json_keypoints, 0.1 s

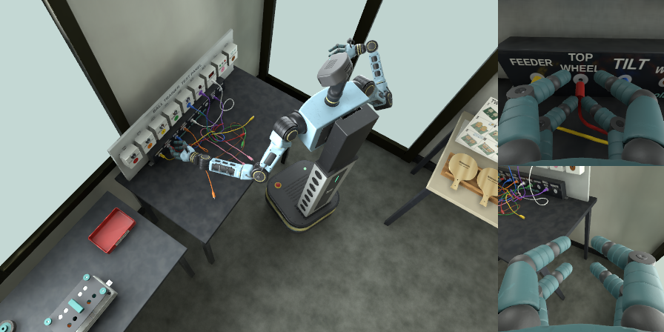R 405 -357 254, 58 70 -42, 77 -64 0, 22, tips 19 -19 131, 19 19 131, -19 19 131, -19 -19 131. L 456 671 64, 89 39 -25, 40 -92 0, 25, tips 19 22 131, 19 -19 131, -19 -10 132, -19 7 131. Base. Camera -544 887 1731, 37 -27 -89, -55 -84 3
{"right": {"points": [335.0, -440.9, 303.9, 388.5, -343.7, 253.6, 420.9, -370.8, 253.6], "thumb": [18.6, -19.2, 131.0], "index": [18.6, 19.1, 131.1], "middle": [-18.6, 19.1, 131.1], "ring": [-18.6, -19.3, 130.9]}, "left": {"points": [349.7, 624.8, 94.0, 465.5, 650.2, 64.5, 447.5, 691.8, 64.5], "thumb": [18.6, 22.2, 130.7], "index": [18.6, -19.4, 131.3], "middle": [-18.6, -10.1, 132.2], "ring": [-18.6, 7.3, 131.2]}, "base": [0.0, 0.0, 0.000]}

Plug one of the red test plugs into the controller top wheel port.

{"right": {"points": [334.8, -440.9, 304.0, 388.4, -343.7, 253.7, 420.8, -370.7, 253.7], "thumb": [18.6, -19.1, 131.0], "index": [18.6, 18.6, 131.2], "middle": [-18.6, 19.0, 131.2], "ring": [-18.6, -19.2, 130.9]}, "left": {"points": [355.0, 626.8, 94.5, 470.9, 652.1, 65.0, 452.6, 694.1, 65.0], "thumb": [18.6, 22.4, 130.8], "index": [18.6, -19.7, 131.4], "middle": [-18.6, 6.2, 124.9], "ring": [-18.6, -8.1, 123.9]}, "base": [0.2, 0.1, 0.000]}
